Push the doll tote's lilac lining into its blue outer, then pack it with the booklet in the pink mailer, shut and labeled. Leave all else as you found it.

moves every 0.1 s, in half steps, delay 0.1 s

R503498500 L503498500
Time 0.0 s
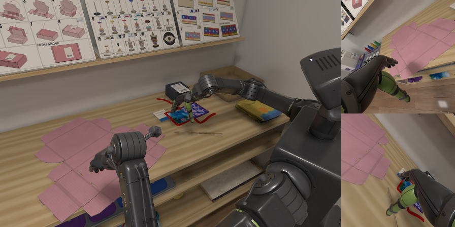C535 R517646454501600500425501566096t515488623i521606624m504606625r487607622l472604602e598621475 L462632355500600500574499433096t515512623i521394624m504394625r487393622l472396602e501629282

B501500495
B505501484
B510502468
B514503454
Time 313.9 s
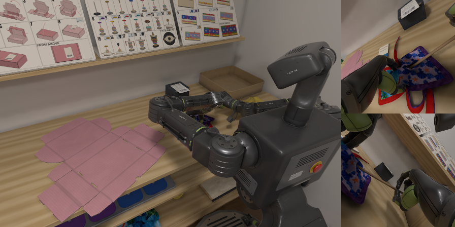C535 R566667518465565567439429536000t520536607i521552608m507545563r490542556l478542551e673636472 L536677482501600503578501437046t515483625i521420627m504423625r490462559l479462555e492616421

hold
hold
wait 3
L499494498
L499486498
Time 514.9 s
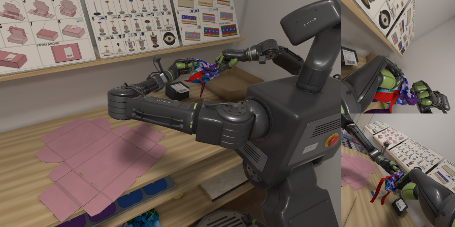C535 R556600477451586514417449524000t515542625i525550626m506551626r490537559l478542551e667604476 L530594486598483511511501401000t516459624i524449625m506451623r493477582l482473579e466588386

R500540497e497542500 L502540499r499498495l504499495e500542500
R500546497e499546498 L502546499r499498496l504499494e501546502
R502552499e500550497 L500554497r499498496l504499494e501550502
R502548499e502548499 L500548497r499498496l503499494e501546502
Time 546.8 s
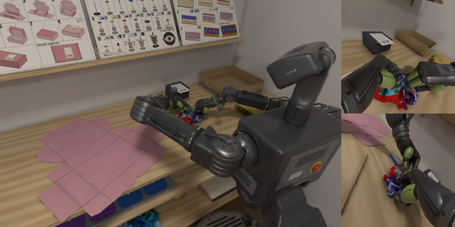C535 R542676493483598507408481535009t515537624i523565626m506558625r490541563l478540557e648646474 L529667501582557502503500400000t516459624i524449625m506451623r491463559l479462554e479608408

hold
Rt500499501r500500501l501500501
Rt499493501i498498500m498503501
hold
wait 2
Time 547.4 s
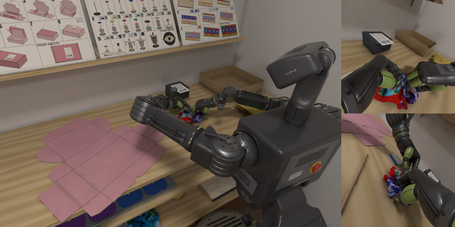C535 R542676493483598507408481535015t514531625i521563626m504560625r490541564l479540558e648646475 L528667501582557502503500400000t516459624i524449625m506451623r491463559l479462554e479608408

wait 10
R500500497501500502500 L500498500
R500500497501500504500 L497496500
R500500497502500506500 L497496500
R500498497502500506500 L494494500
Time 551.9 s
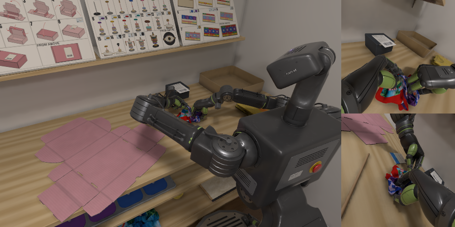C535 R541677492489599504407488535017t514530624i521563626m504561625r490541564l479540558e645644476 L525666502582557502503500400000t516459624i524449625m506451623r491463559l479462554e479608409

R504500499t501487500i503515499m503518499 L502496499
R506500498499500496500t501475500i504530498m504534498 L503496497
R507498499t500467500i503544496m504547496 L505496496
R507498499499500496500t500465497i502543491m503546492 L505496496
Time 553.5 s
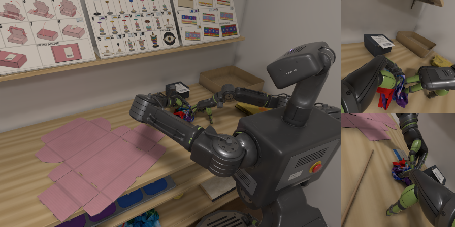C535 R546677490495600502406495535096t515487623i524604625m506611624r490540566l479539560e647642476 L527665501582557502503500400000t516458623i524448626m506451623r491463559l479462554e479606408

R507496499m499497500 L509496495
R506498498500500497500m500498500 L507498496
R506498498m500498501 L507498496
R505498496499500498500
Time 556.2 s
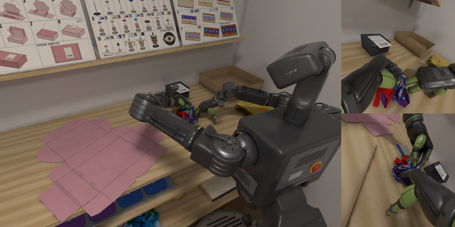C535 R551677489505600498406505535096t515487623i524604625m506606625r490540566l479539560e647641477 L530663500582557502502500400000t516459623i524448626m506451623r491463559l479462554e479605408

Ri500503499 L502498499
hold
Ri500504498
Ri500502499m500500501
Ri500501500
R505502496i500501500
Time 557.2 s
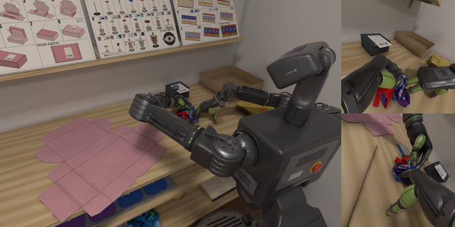C535 R552677488504600499406505535096t515487623i523605625m506608625r490540566l479539560e649641477 L530664500582557502502500400000t516459623i524448626m506451623r491463559l479462554e479606408

R525502492 L503506497
R525502492m500497500 L502506499
R524502491 L502504499
R522502492m500497500 L502504499
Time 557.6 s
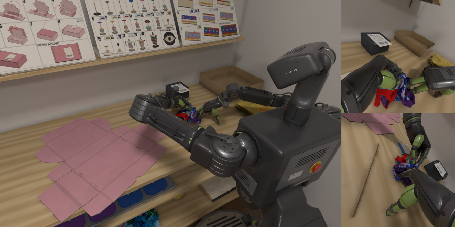C535 R557677487504600499406504535096t515487623i523605625m506608625r490540566l479539560e653641476 L531666500582557502502500400000t516459623i524448626m506451623r491463559l479462554e479607408

R522502492 L502506499
R523502493m500497501 L502506499
R522500492 L502504499
R519500492 L500502497
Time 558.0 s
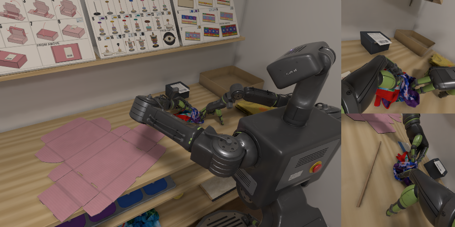C535 R561677486504600499406504535096t515487623i523605625m506607625r490540566l479539560e658641475 L531667500582557502502500400000t516459623i524448626m506451623r491463559l479462554e479608408

R513502494m500497501 L500502497
R507502496
hold
hold
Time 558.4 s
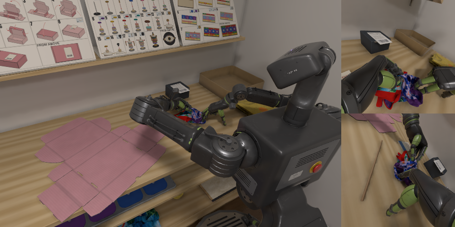C535 R563677485504600499406504535096t515487623i523605625m506607625r490540566l479539560e659641475 L531668500582557502502500400000t516459623i524448626m506451623r491463559l479462554e479608408

L502498499
hold
hold
hold
hold
hold
hold
Rm500496500
hold
hold
Rm500498501
hold
hold
hold
hold
Rm500499501
hold
hold
hold
hold
Rm500499500
Rm501500500
Rm501500500
Rm500500501
hold
hold
Rm500501500
hold
hold
hold
Rm500501499
hold
hold
hold
hold
hold
Rm500500501
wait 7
R503502497t500505501i500495500m500495500
hold
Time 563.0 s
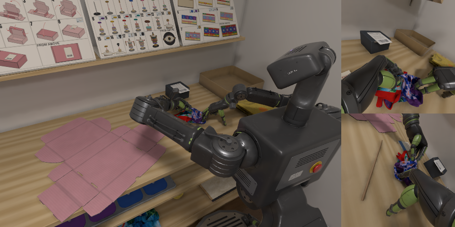C535 R563677485504600498406505535096t515487623i523604625m506606625r490540566l479539560e659641475 L531668500582557502502500400000t516459623i524448626m506451623r491463559l479462554e479608408

R506502498t500506501i500497500m500495500
Rt500506501m500494500
R507502496500500500500m500494501
R507502496m500494501
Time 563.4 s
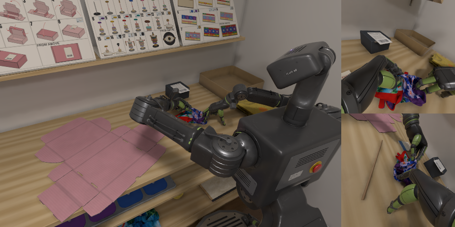C535 R564677485504600498406504535089t515495624i523598627m506600625r490540566l479539560e660641475 L531668500582557502502500400000t516459623i524448626m506451623r491463559l479462554e479608408

R507502496i501506498m500494500
hold
Rt500498499m500495500
R503502497t500494499m500495501
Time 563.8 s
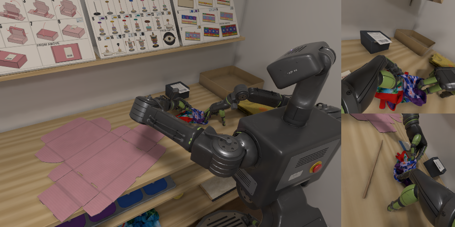C535 R565677485504600499406504535084t515498625i523598627m506596625r490540566l479539560e661641474 L531668500582557502502500400000t516459623i524448626m506451623r491463559l479462554e479608408

R506502498500500500500m500495500
Rm500495500
R506502498m500495500
Rm500495500
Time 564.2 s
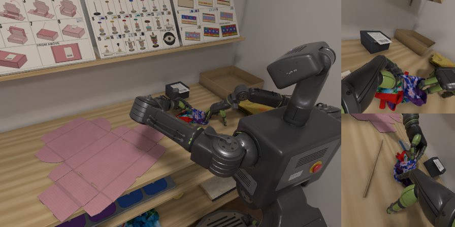C535 R565677485503600499406503535089t515492624i523599626m507592625r490540566l479539560e662641474 L531668500582557502502500400000t516459623i524448626m506451623r491463559l479462554e479608408

Rm500495500
R504502499m500495500
R506502498500502500500m500495500
hold
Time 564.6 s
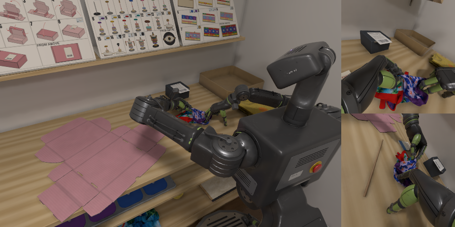C535 R566677485503600499406503535088t515492624i524599626m507589625r490540566l479539560e662641474 L531668500582557502502500400000t516459623i524448626m506451623r491463559l479462554e479608408

Rm500495500
R502502499
R498502501m499495500
R497502503t500501500m499500500
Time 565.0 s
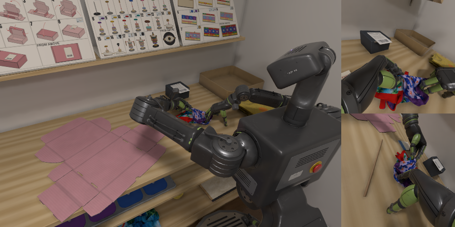C535 R566677485503600499407503535086t515492624i523599626m507587625r490540566l479539560e662641474 L531668500582557502502500400000t516459623i524448626m506451623r491463559l479462554e479608408

R497502503500500500500t500512502i500499500m499495499r500500499l500500499
R496502501t500505500i500502499m500495500
R496502501t500503500i500502499
R497502503t500500499i500503498m500496501
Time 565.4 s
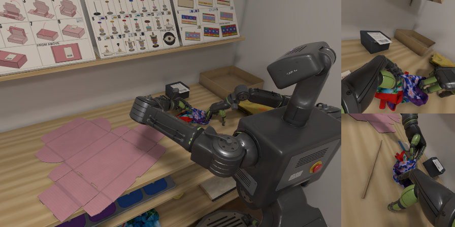C535 R565677485502600499406502535075t515499625i523596627m506583625r490540566l479539559e661641474 L531668500582557502502500400000t516459623i524448626m506451623r491463559l479462554e479608408

R497502503t500503499i500504498m500495500r500500501l500500501
R496502501500500500500m500495500
R496504501t500504500m500495500
R494502502t500506500i501509497m500495500
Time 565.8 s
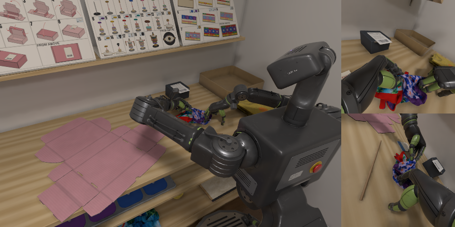C535 R563677486501600499406501535069t515502624i523594627m506578625r490540566l478539560e661641474 L531668500582557502502500400000t516459623i524448626m506451623r491463559l479462554e479608408

R494502502t500506500m500495500
R494502502t500506500m500495500
R496502501t500506500m500495500
R496502501500500500500t500505500m500495500
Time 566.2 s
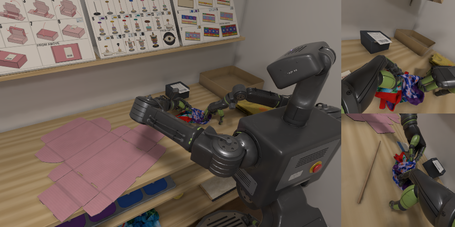C535 R562678487501600499406502535062t515508624i523598627m507573625r490540566l478539560e659642474 L531668500582557502502500400000t516459623i524448626m506451623r491463559l479462554e479608408

R497500503t500505500m500495500
R497500503t500504500m500495500e495492504
R496500501t500504500m500494500
R496500501t500504500m499494500
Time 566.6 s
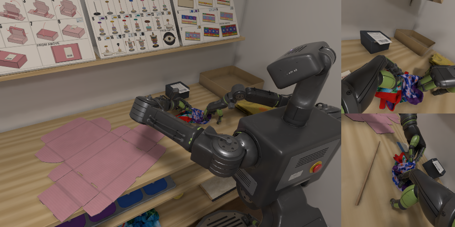C535 R561678487501600499406501535053t515515624i523598627m507568626r490540566l478539560e658641475 L531668500582557502502500400000t516458623i524448626m506451623r491463559l479462554e479608408

R496500501m499494499
Rt500503500m500494499
Rt500503500m500494499
Rt500498500m500495500
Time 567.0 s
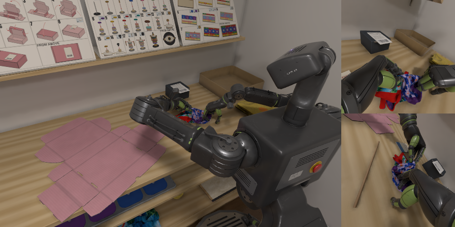C535 R560678488501600499406501535046t515519624i523599626m506561625r490540566l478539560e658641475 L531668500582557502502500400000t516458623i524448626m506451623r491463559l479462554e479608408

Rm500495500
Rm500496500
Rm500495500
Rm500495500
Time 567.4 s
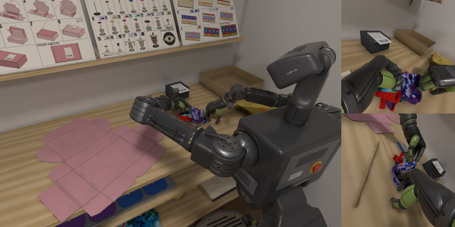C535 R560678488501600499406501535047t515516624i523599626m506556625r490540566l478539560e658641475 L531668500582557502502500400000t516458623i524448626m506451623r491463559l479462554e479608408

Rm500495500
Rm500495500
Rm500495500
Rt501512498i500498500m499495497r500500499l500500499
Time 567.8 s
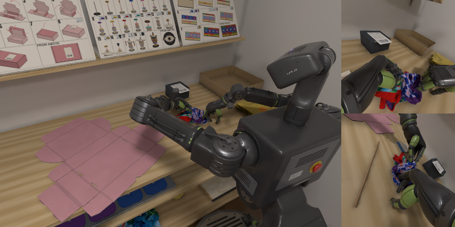C535 R560678488501600499406501535044t515516624i523599626m506550625r490540566l478539560e658641475 L531668500582557502502500400000t516458623i524448626m506451623r491463559l479462554e479608408

Rt502529493i499489502m498489492r500500497l500500497
Rt500504501i500501499m500499501r500501500l501500500
R502500499501500502500t499498502i501505498r500500501
R503500497503500503500t499495503i501508497
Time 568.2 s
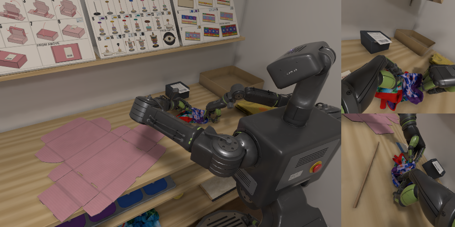C535 R560677488501600500406501535023t516530623i523593628m506543623r490540565l479539559e658641475 L531668500582557502502500400000t516458623i524448626m506451623r491463559l479462554e479608408

R503498497504500507500t499502501i501506498
R504494499506500516500t500504500m500501500
R504492499508500522500t500505500i500505498
R504492499510500528500t500505500i500509498
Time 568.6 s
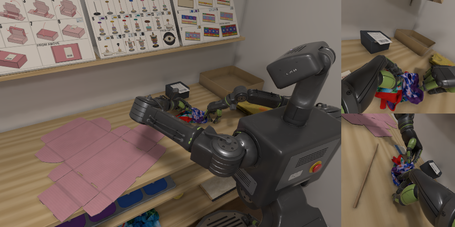C535 R560677488490599504407489535025t515531624i523595627m506546625r490540566l479539560e663643473 L531668500582557502502500400000t516458623i524448626m506451623r491463559l479462554e479608408

R506492498509500526500t500504500
R506494498507500518500t500504500
R503496500505500512500t500504500
R502498499t500504500
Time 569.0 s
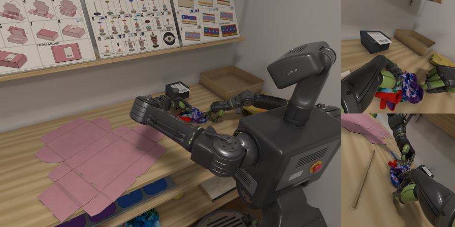C535 R561676488475596509410473534023t515536625i523602626m506547625r490540566l479539560e670646469 L531668500582557502502500400000t516458623i524448626m506451623r491463559l479462554e479608408

Rt500504500
Rt500504500
Rt499505500
Rt499506500
Rt499507499
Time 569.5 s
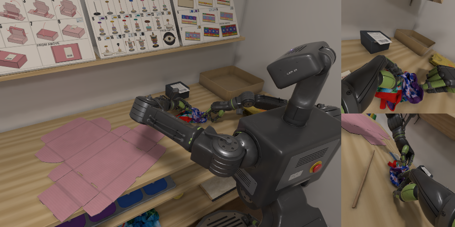C535 R561676488474596509410473534021t516539625i523602625m506548626r490540566l479539560e670646469 L531668500582557502502500400000t516458623i524448626m506451623r491463559l479462554e479608408

R499498498t500507499
Rt500509497i500499500m500496497
Rt502523489i500490502m498487492r500501498l500500498
R500498500t499505499i500498500m500497499r500501500l500499500
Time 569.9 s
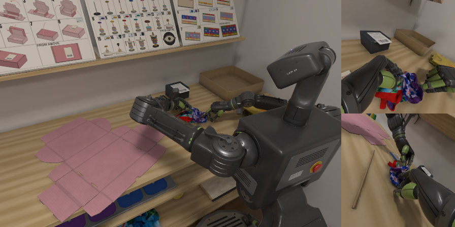C535 R561676488474596509410473534018t516543625i523601626m507549626r490540566l479539560e670646469 L531668500582557502502500400000t516458623i524448626m506451623r491463559l479462554e479608408

Rt498501500i500503498
Rr500500501l500500501
R500498497t497499500i501506498
Ri501505498
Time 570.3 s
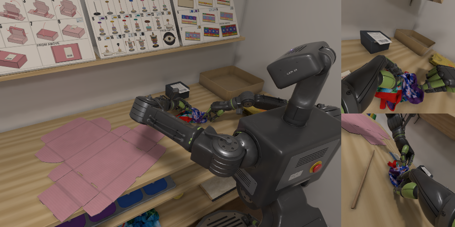C535 R560676488474596509410473534008t518548624i523595627m507546625r490541566l479539560e670646469 L531668500582557502502500400000t516458623i524448626m506451623r491463559l479462554e479608408

Ri501506498
Rt499517494i499500500m499493496r500500498l500500499
Rt501532484i499490502m497485491r500500497l500500497
Rt503541474i499483502m496481486r500500497l501500497
Rt501531478m497485489r500500497
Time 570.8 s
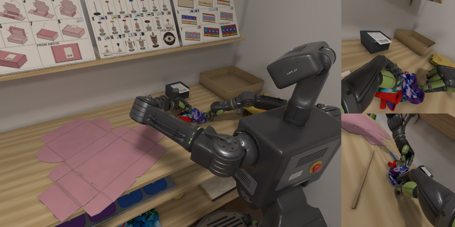C535 R560676488474596509410473534000t520572614i522586629m504535618r490541563l479539557e670646469 L531668500582557502502500400000t516458623i524448626m506451623r491463559l479462554e479608408

Rt500514488i500492500m499494495r500500497l501501498
Rt501512489m500498499r500500497l500500498
Rt501512490m500499500l500500498
R499498498500502497500t499497500i500494500m501510505r500500501l501500500
R496496498499504496500t496470510i501489498m502527510l500500503
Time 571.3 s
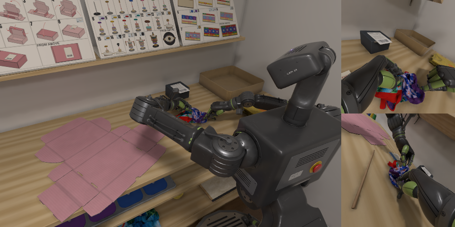C535 R561676488475596509410473534000t519572613i523584629m504531615r490540560l479539554e670646469 L531668500582557502502500400000t516458623i524448626m506451623r491463559l479462554e479608408

R493494498498506494500t496458511i501491497m501531510r500498503
R493492498496508493500t496459509m501528506r500499503l500500503
R493494498496510493500t497474503i501497497l500500502
R490494498496510493500l500500502
